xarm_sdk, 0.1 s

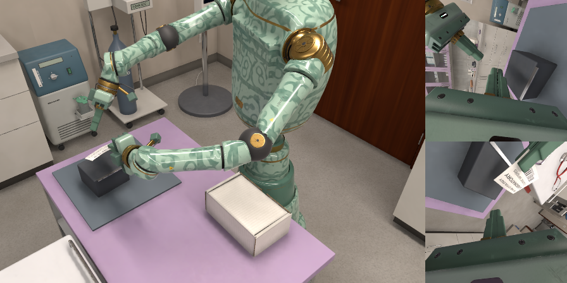R 668 30 191, 52 28 -81, 22 87 44, 0. L 631 127 170, 33 -89 -32, -11 30 -95, 0. Base. Camera 686 1083 911, -29 -73 -62, -93 38 -1
right.set_servo_cartesian([667.6, 29.6, 191.4, 151.4, 23.0, 154.1])
right.set_gripper_position(0)
left.set_servo_cartesian([630.7, 127.3, 169.6, -108.5, 0.2, -159.8])
left.set_gripper_position(0)
base.move(0.0, 0.0, 0.0)

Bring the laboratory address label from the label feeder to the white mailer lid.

right.set_servo_cartesian([667.7, 29.2, 191.4, 151.4, 23.0, 154.1])
left.set_servo_cartesian([630.6, 127.2, 169.4, -108.5, 0.2, -159.8])
base.move(0.0, 0.0, 0.2)
